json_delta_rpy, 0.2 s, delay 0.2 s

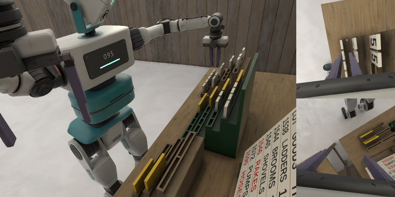R 390 -352 401, 0 0 -100, 52 86 0, 128. L 302 634 133, -2 9 -100, 99 14 0, 24. Base. Camera 740 -436 612, -59 62 -52, 77 63 -13

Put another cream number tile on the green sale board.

{"left": {"position": {"x": -1.6, "y": 5.1, "z": -29.1}}}
